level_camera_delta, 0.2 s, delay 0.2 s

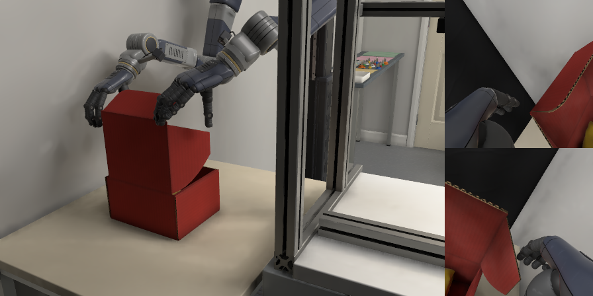R -289 320 1107, -1 96 -26, -66 -20 -72, 74, tips 15 2 124, 21 91 125, 4 92 125, -13 92 121, -27 92 108. L -86 258 896, -29 96 1, 86 26 43, 96, tips 15 11 123, 21 -104 125, 3 -105 126, -13 -106 121, -28 -103 103. Base. Camera 549, -1 34 94, 100 3 0

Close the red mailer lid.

R503501494500500500499t500500500i501500500m500499500r500499500l500501500 L486527507501513502497t500497501i500503500m500503500r500504500l500503501 B500500500
